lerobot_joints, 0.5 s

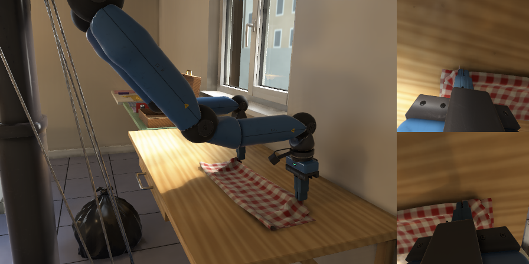R joints -1 33 59 0 -86 1, 649 -211 844, 10 0 -99, -1 -100 0, 3. L joints -4 33 59 0 -86 3, 647 179 843, 10 0 -99, -1 -100 0, 2. Torso joints 711. Base. Camera 42 -926 1264, 34 91 -25, 94 -34 2
{"right_j1.pos": -0.6, "right_j2.pos": 33.0, "right_j3.pos": 59.2, "right_j4.pos": -0.2, "right_j5.pos": -86.4, "right_j6.pos": 1.0, "right_grip.pos": 3, "left_j1.pos": -3.8, "left_j2.pos": 32.8, "left_j3.pos": 59.3, "left_j4.pos": -0.3, "left_j5.pos": -86.4, "left_j6.pos": 3.4, "left_grip.pos": 2, "t1.pos": 711.3, "forward.pos": 0.0, "left.pos": 0.0, "turn_left.pos": 0.0}

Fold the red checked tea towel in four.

{"right_j1.pos": -0.6, "right_j2.pos": 26.7, "right_j3.pos": 72.3, "right_j4.pos": -0.4, "right_j5.pos": -89.1, "right_j6.pos": 1.0, "right_grip.pos": 6, "left_j1.pos": -4.1, "left_j2.pos": 26.4, "left_j3.pos": 72.7, "left_j4.pos": -0.7, "left_j5.pos": -89.1, "left_j6.pos": 3.6, "left_grip.pos": 0, "t1.pos": 711.4, "forward.pos": 0.0, "left.pos": -0.1, "turn_left.pos": 0.0}
